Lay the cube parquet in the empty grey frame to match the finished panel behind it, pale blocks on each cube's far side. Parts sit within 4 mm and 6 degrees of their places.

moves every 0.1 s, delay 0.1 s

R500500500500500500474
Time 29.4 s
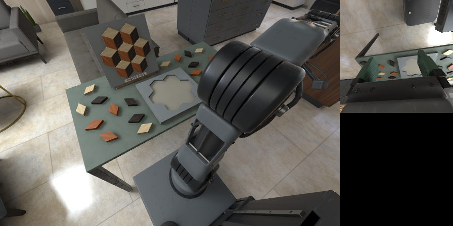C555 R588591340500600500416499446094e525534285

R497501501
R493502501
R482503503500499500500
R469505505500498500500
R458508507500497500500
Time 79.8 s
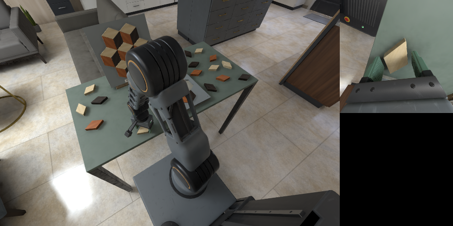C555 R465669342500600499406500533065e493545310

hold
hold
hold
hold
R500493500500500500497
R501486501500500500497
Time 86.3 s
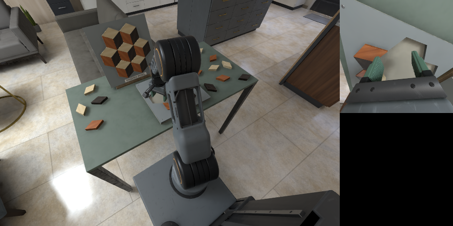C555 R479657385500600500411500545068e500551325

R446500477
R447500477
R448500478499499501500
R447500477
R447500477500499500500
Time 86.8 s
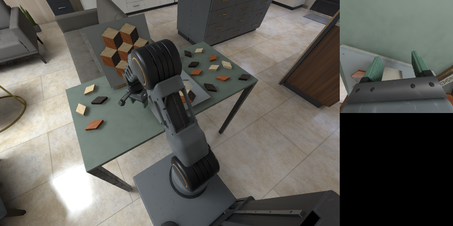C555 R451657374500600499410500543068e488553320

R447500477500499500500
R447500477
R447500478500499501500
R447500477500498501500
R447502477
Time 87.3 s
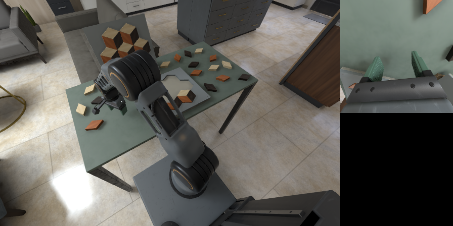C555 R421657360500600500409500541068e474559316

R447505477
R450509478500499500500
R453511480
R462512484500499501500
R472512488
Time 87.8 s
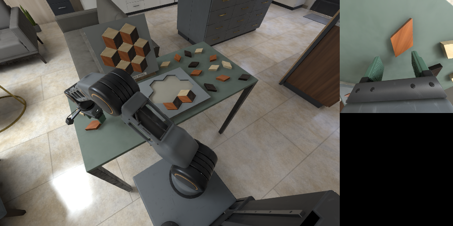C555 R398661350501600500408501540068e461571312

R483510493
R492507497
R497503499
hold
hold
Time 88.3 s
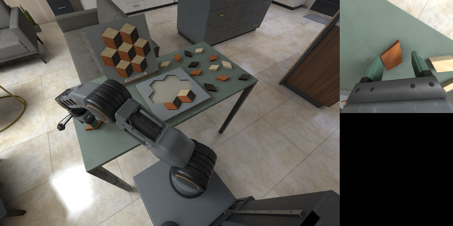C555 R391665347500600500408500540068e457575312

hold
hold
R501496501
R502492501
R506493501500499500500
R509498501
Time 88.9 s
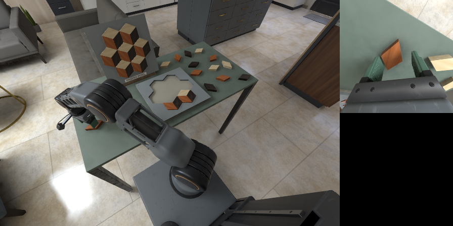C555 R392663348500600500408500540068e458573312

R508503501
R506507500
R503506500
hold
hold
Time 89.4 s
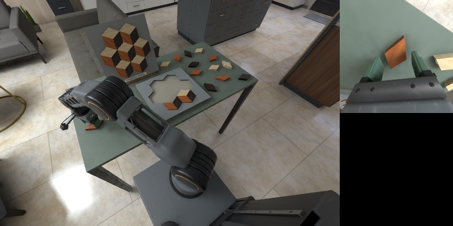C555 R395665348500600500408500539068e459572312

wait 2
R500506500
R501511500
R501511500
R500507500
hold
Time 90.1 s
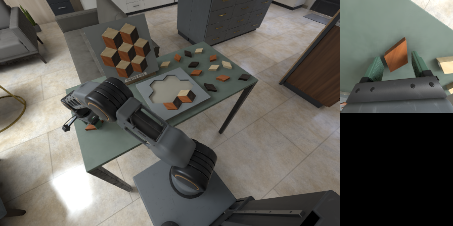C555 R395669348500600500408500539068e458574313

hold
hold
R500500500500500500480
hold
hold
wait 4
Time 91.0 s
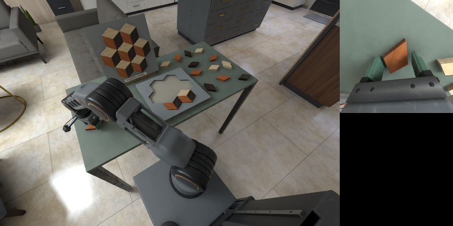C555 R395669348500600500408500539063e458575313

hold
hold
hold
R500500500500500500496
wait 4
R501493500
R502485501
R506476504500503500500
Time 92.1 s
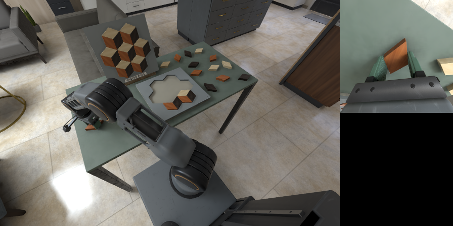C555 R395667348500600500408500539051e459573312

R513472508500506500500
R526474514499510500500
R537480519499514500500
R542490522500517499500
R544496523500518499500
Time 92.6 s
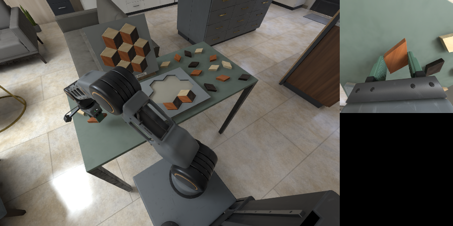C555 R407656354499600499416500554051e469562314

R545500523500518499500
R546500524500518500500
R546500524500518500500
R545500523500518500500
R545500523500518499500
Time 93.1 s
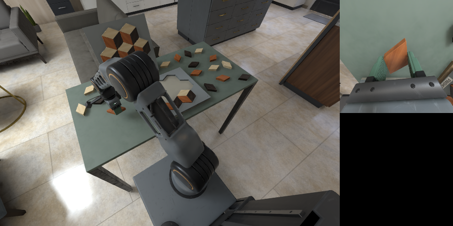C555 R430655366499600499438500578051e481556318

R546500523500518499500
R546500524500518500500
R546500524500518500500
R546501523500518500500
R544502523500518500500
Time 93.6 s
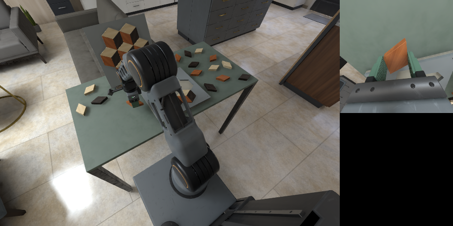C555 R454656379499600499466501594051e492553323

R543504523500518500500
R541506521500516499500
R533508517500513499500
R525507512500510500500
R514506507501506500500
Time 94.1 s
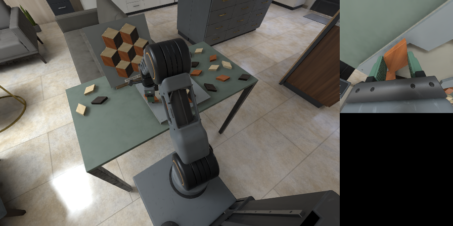C555 R474659389499600499494501600051e499555329

R507503503
R502502501
hold
hold
hold
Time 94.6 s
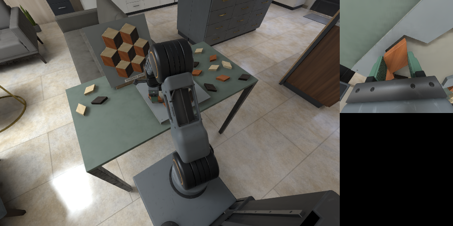C555 R477660390499600500497500600051e500555329

hold
R500503501
R500507501
R500512500
R500513499
R499510498
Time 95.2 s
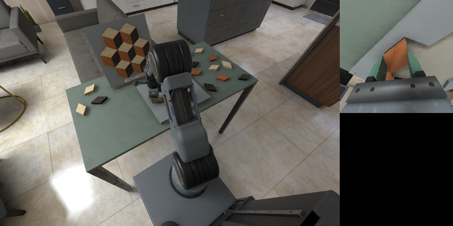C555 R477665390499600500497500600051e499557331

R499507498
R499504498
R499502499499500500500
hold
hold
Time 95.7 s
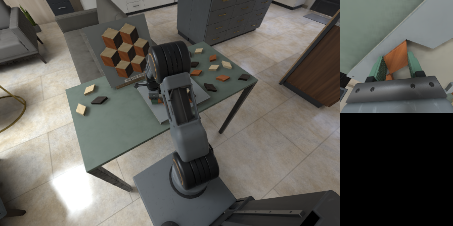C555 R477666390499600499497501600051e499558332

R499500499
hold
R499500499500500500510
R499500499500500500507
hold
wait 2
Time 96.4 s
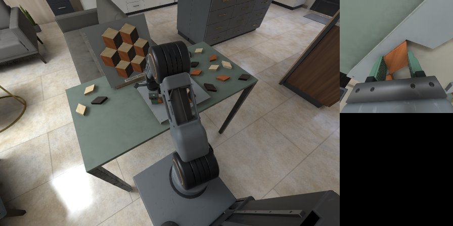C555 R477666390500600500497500600058e499558332

hold
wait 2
R500495500500500500510
R501491500
R506486502500497500500
R512483504500493500500
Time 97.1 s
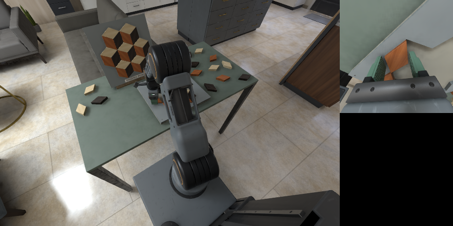C555 R477664390499600499497501600058e500556331

R520483508500488500500
R527488510500483500500
R532494512500481500500
R533498512500480500500
R533500511500480499500
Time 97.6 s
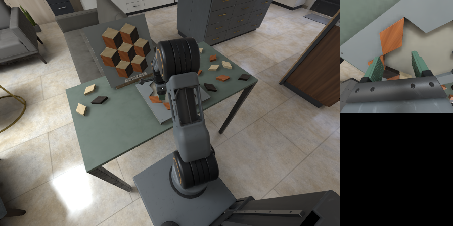C555 R489657394499600499471500596068e506554331

R533500512500480499500
R533500512500480500500
R533500512500480500500
R533500512500480500500
R532500512500480500500
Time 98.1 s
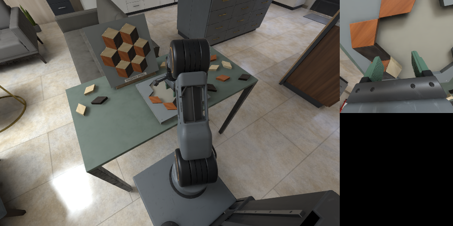C555 R506657401499600499439500579068e514556334

R532500512500480500500
R533500511500479499500
R533500512501480499500
R533500512501480500500
R533500512500480500500
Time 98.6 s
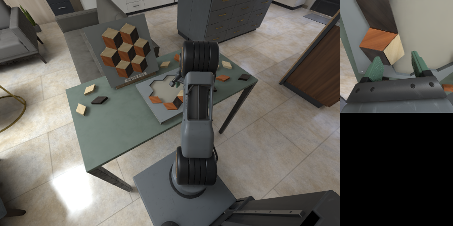C555 R524657407500600499415500552068e522560337

R533500512500480500500
R532500512500480499500
R532500511500480499500
R532500511500480500500
R533501512500480500500
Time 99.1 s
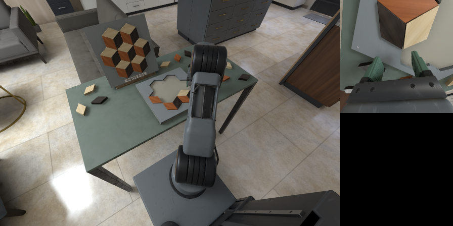C555 R541657413500600499402500518068e530566341

R533503512501480500500
R533505512501480500500
R532508511500481500500
R529511511500482499500
R523513509500485499500
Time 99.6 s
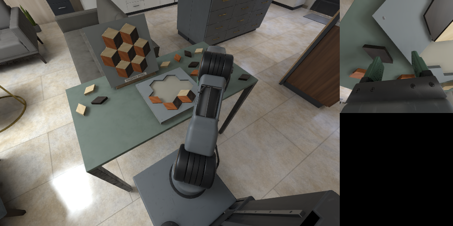C555 R557660419499600499402499483068e537575346

R518512506500489500500
R510510503500494500500
R505507502501497500500
hold
hold
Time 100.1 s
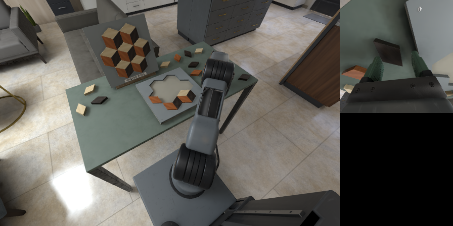C555 R564665421500600500405500468068e540581348

R500500500
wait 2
R500495500
R501492500
R505493499
R509498499499501500500
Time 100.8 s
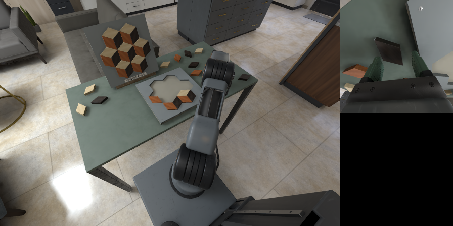C555 R564663421500600500405500469068e541580347

R509504499
R506508500
R503506500
hold
R500500500
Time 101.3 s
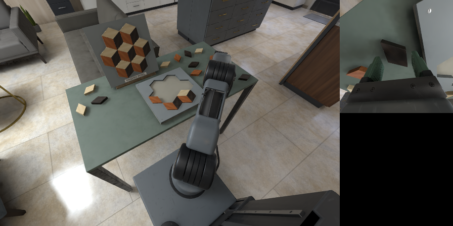C555 R568665421500600499405499469068e542582348

hold
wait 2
R500505500
R500510500
R500511500
R500507500
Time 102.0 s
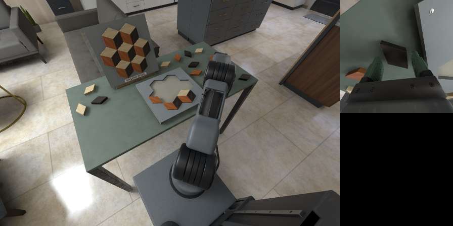C555 R568668421500600499405500469068e542584348

hold
R500501500
hold
hold
R500500500500500500480
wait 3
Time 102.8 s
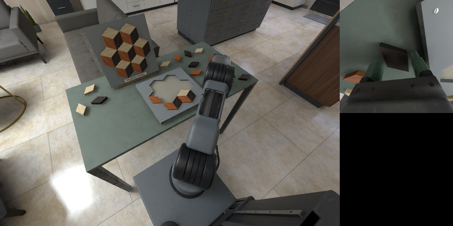C555 R568669421500600499405500469059e542584348

hold
hold
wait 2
R500493500
R499485500
R496476500501503500500
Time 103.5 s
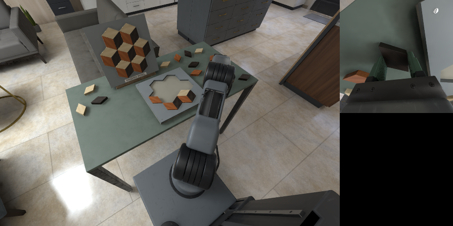C555 R568667421500600499405500469051e542583348

R491473500500506500500
R483474501500511500500
R476481502500515500500
R471489503500518500500
R470496503499519500500
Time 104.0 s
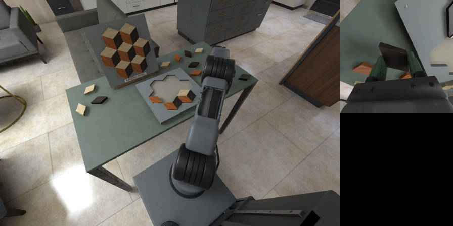C555 R560656422500600500401500487051e537575346

R469500503499519500500
R470501502500519500500
R470501502500520500500
R470503502500520501500
R471505502500518501500
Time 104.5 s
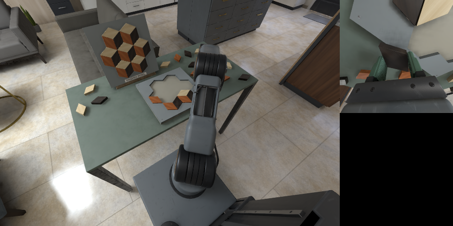C555 R544656423500600499402500522051e530573346

R473506502500517500500
R478506502500514500500
R483507501500511500500
R491506500500507500500
R495504500
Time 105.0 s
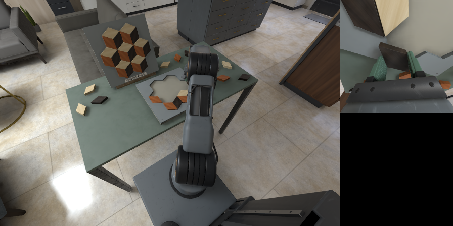C555 R532659424500600499411500546051e525574347

hold
hold
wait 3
R500504500
R500508500
R500512500
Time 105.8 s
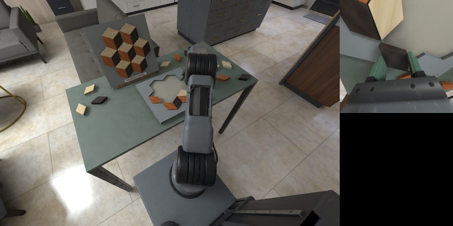C555 R532661424500600499412500547051e525575348

R500512500
R502510500
R503506500
R502503500
R501502500
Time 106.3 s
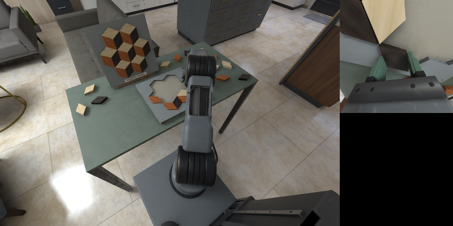C555 R532666424500600499412500547051e525577349

hold
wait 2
R501500500500500500510
R501500500500500500507
hold
hold
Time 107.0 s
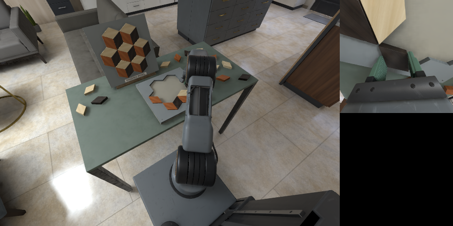C555 R533666424500600499412500547058e525578349

hold
hold
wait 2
R499496499500500500510
R498491499
R491485497500499500500
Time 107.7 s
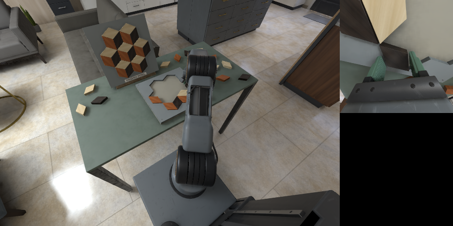C555 R532664424500600499412500547058e525576349

R482482493500498500500
R467483488500496500500
R456488483500495500500
R449494481500494500500
R448498480500493500500
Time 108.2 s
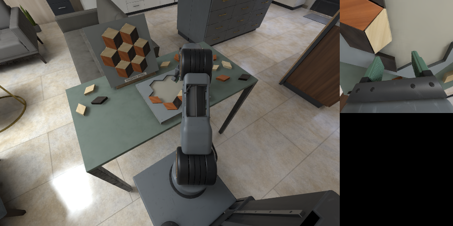C555 R515658417500600499409500541068e517567343

R447499479500493500500
R447500479500493500500
R447500480500494500500
R447500480500494501500
R447500480500493501500
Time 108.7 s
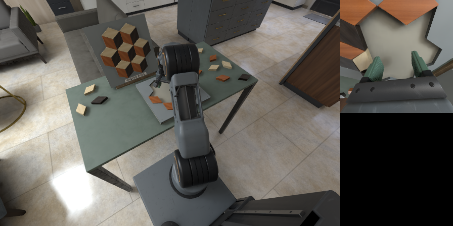C555 R487658407500600500405500530068e504562337

R448500480500493500500
R447500480499494500500
R448500479499494500500
R447500479500493501500
R447500480500493501500
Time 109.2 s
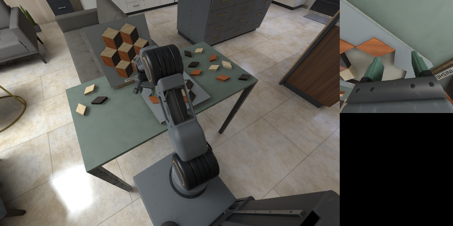C555 R460657396501600499402501518068e492561332

R447500480500493501500
R447500480500494500500
R448500480500494500500
R448500480500493500500
R447500479500493501500
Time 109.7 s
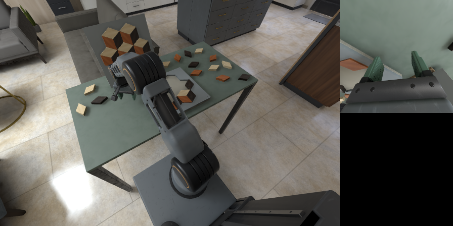C555 R433658385501600500400501506068e479566328

R447500479500494501500
R448500480499494500500
R448500480500493500500
R450500481500493501500
R453500482500494501500
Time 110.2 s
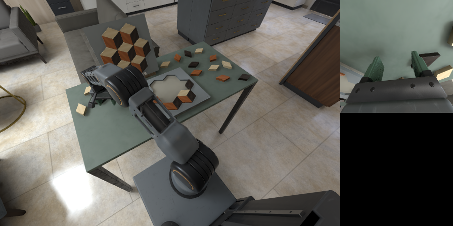C555 R406657375501600500400500494068e465576324

R462500485500496500500
R471500489500497500500
R483500493500498501500
R492500497
R497500499500499500500
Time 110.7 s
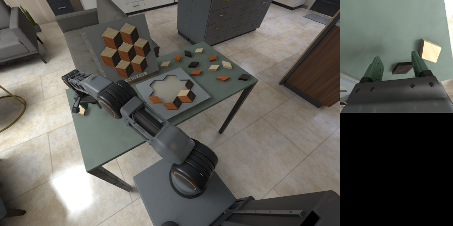C555 R392658370500600499401500489068e459585322

hold
hold
hold
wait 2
R500497500
R500491500e500491500
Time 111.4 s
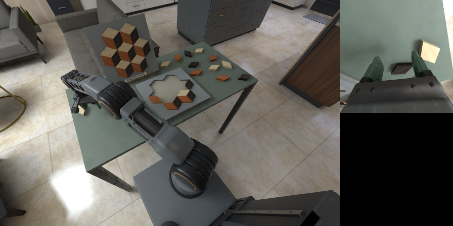C555 R392657370500600499401500488068e458586322

R500483500e500482500
R501476500e501476500
R501473500e501476500
R500475501e501477500
R500476501e500477500
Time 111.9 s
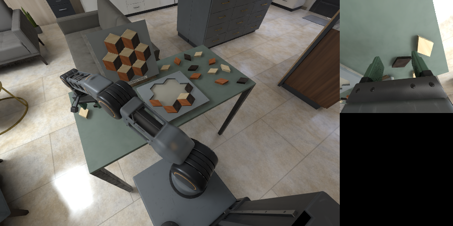C555 R392656370500600500401500488068e459585322

R500482500e500479501
R500488500e499484500
hold
R500500500
hold
